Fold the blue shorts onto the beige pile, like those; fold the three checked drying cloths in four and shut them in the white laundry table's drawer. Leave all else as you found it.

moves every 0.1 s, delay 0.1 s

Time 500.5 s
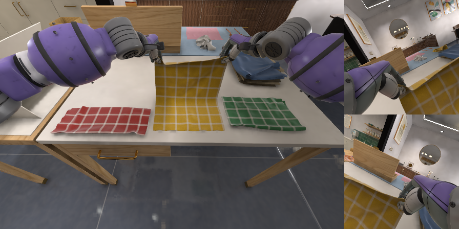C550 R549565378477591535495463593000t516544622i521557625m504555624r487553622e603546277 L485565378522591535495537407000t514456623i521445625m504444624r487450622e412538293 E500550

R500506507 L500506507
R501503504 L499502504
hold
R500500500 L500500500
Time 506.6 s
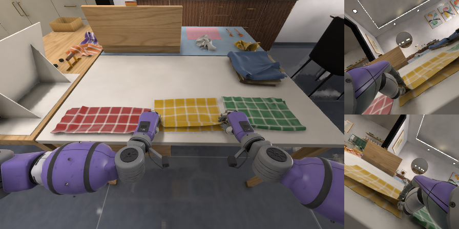C549 R548605330486580558496441581000t516544622i521557625m504555624r487553622e615565238 L484605330513581558496559419000t514456623i521445625m504444625r487450622e402570270 E500550

R500500501
Rt501511496i499492497 L500500501
R500500502t501508497i499493498m500498500 L500500502t503490496i500508497m500503499r500498500
R500499502t500507498i499494498 L499499503t502501500i500502499m499500500r500494500
R500499502t500503499i500496499m501500500r500501500 Lt501509502i500496500m500497501r500492500
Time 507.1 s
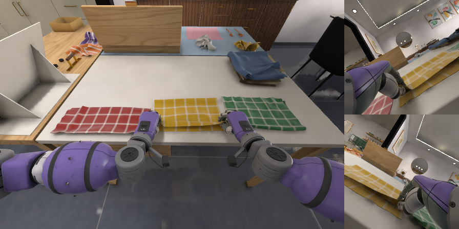C549 R548605331486580558496441581000t516544622i521557625m504556624r487553622e614565238 L484605331513581558496559419000t514456623i521445625m504444625r487450622e403570271 E500550

R500499502t500496501i500501500m500503500r500505500 L499499502i500497500m500498501
R500499502t499489502i500505501m500506501r500508500e501497504 L500499502t501513501i500493500m500494500r500493500
Rt499490502i500503501m500504501r500506500 Lt500505500i500498500m500499500r500498500
R501498501t499489502i500506501m500506501r500507500 L500498501t500506500i500494500m500495500r500494500
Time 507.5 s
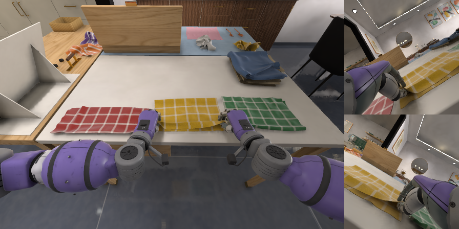C549 R548605332486581558496441581003t515540623i521558625m504558625r487557622e614564239 L484605332513581558496559419008t515465625i521441625m504441626r487441622e402570271 E500550

Rt500496501i500502500m500502500r500503500 L500498500t500501500i500498500m500498500r500497500
R502498499t500494500i500506500m500505500r500506500 L499498499t500505500i500494500m500494500r500494500
R504499497499500500500t500499500i500501500m500501500r500501500 L497499497499500499500t500502500i500498500m500498500r500498500
R508498494498499501500t500495500i500505500m500505500r500505500 L492499494498501499500t500505500i500495500m500495500r500495500
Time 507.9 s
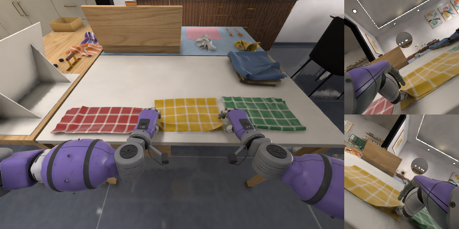C550 R548604332486580558496441581018t515530625i521563626m504563625r487564622e615563239 L484604332513581558496559419018t515469624i521437625m504437625r487436622e402570271 E500550

R511498491497498502500t500499500i500501500m500501500r500501500 L488498491497501498500t500502500i500498500m500498500r500498500
R513497490496499501500t500494500i500506500m500506500r500506500 L486497490496501498500t500505500i500495500m500494500r500495500e484487492
R513496491495499501500t500499500i500501500m500501500r500501500 L487496490495501499500t500502500i500498500m500498500r500498500
R512493492495500501500t500494500i500506500m500506500r500506500 L488493491495501500500t500506500i500495500m500495500r500495500
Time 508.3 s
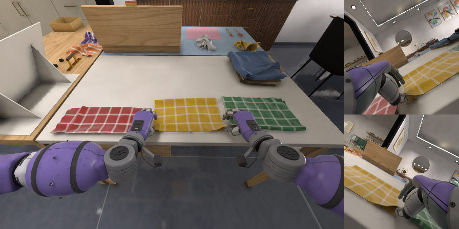C549 R552603328484583554495445583025t515527625i521567626m504567626r487567622e618557237 L480604328516582554496555417026t515474624i521432625m504432625r487432622e397567268 E500550

R511490492495500500500t501499500i500501500m500501500r500501500 L489490492495500500500t500502500i500498500m500498500r500498500
R510487493495500499500t501494500i500505500m500505500r500505500 L491487494495500500500t500505500i500495500m500495500r500495500
R508486495495500499500 L493486495495500501500i500497500m500497500r500497500
R506486497495500500500 L494486497495500501500
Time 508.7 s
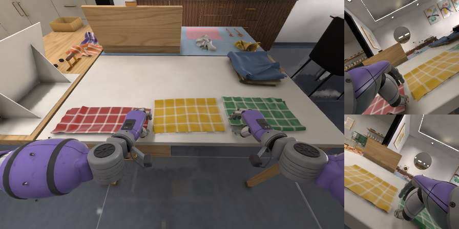C549 R557599325484587547495451587035t515522625i521572626m504572626r487572622e623545235 L475599325516586547496549413036t515479624i521427625m504427625r487427622e391560266 E500550

R504487498496500500500t500499500 L495487498496500500500t500502500i500499500m500499500r500498500
R502490499t500498500i500502500m500502500r500502500 L497490499t500502500i500498500m500498500
R502493499499500500500 L498493499499500500500
R501497499499500500500 L500497499i500499500m500499500
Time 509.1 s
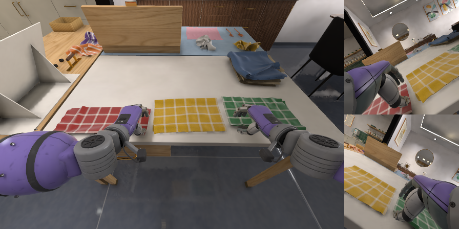C549 R559595324484589543495455589040t515519625i521574626m504574626r487575622e623540235 L473595324516589544496545411041t515481624i521425625m504425625r487424622e390557266 E500550

R501499500 L500499500499500500500
hold
hold
L496500500502500501500
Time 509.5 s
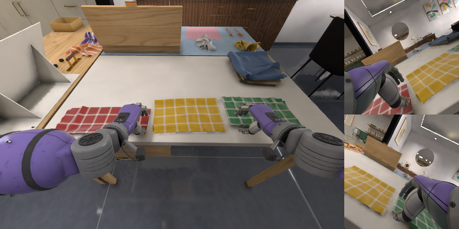C550 R559594324484589543495456590043t515518625i521576626m504576626r487576622e624539235 L473594323516589542496544410043t514482624i521424625m504424625r487424622e390557266 E500550

L492500499504499501500
L488501497507499501500
L484501497509499501500e489497484
L480501495511498501500e488495482
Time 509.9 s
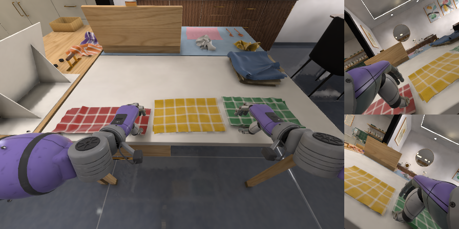C550 R559594324484589543495456590043t515518625i521576626m504576626r487576622e624539235 L469594323514586549496550413043t514482624i521424625m504424625r487424622e387556261 E500550

L476501494512498501500
L476502492513497502500
L475502490513497502500
L476502487513497502500
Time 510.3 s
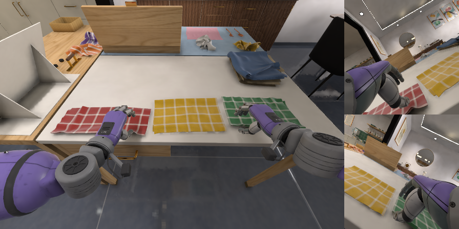C550 R559594324484589543495456590043t515518625i521576626m504576626r487576622e624539235 L461594321511578562497562422043t514482624i521424625m504424625r487424622e383555254 E500550

L477504484513496502500t501499500r500501500
L479508479512496502500t501495500i500503500m500502500
L480510474511496502500t500498500i500502500r500502500
L481512471510496502500t500496500i500503500r500501500
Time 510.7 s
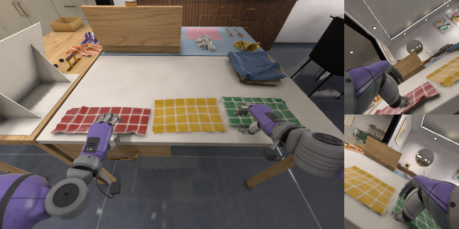C550 R559594324484589543495456590043t515518625i521576626m504576626r487576622e624539235 L451595315506566575499575434041t515481624i521425625m504424625r487425622e380555245 E500550

L483514471510496502500t500501500i500501500
L484517473510497501500i499500500
L484520474511498501500i500499500e504512494
L486524477511499500500e506515498
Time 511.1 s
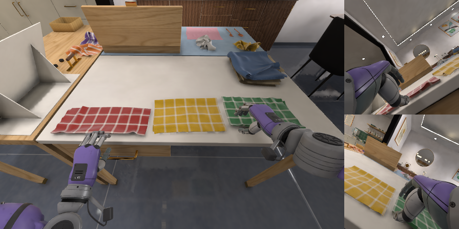C550 R559594324484589543495456590043t515518625i521576626m504576626r487576622e624539235 L443601303501554584500584446037t515479624i521427625m504426625r487426622e379557239 E500550

L488527479510499500500
L490531482509500500500
L492532486508500500500
L494535491508500500500
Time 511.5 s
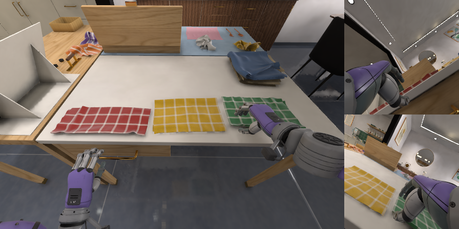C550 R559594324484589543495456590043t515518625i521576626m504576626r487576622e624539235 L438611295500541591500591459039t515480624i521426625m504426625r487426622e382564238 E500550

L496536496508499500500e520531496
L497533500507499500500e520529492
L498527501505500500500e518523491
L499521502504500501500e515517493
